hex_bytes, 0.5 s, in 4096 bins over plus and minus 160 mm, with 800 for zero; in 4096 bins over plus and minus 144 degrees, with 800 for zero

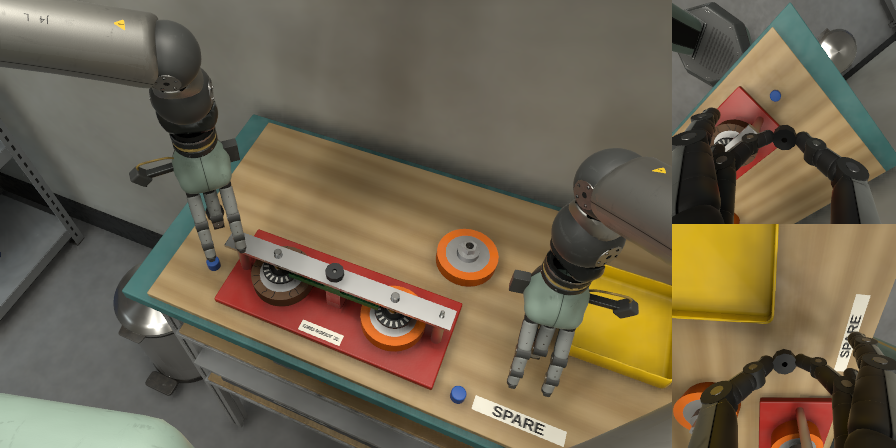R 257 769 346, -3 100 -6, -25 -7 -96, 22, tips 0 -20 145, 23 78 145, 0 19 147, -23 78 145. L -215 703 532, -4 100 -1, -33 0 94, 22, tips 0 22 145, 23 -78 145, 0 -18 146, -23 -78 145. Base. Camera 838, -3 82 58, 100 4 0

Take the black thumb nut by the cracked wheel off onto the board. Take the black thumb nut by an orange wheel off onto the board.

85E7D898D7FA7FA869F1B8007C68178008197F980085081A8008217F286E8EAA7981E80CB32EFC800800800800800800800800800800800800800800800
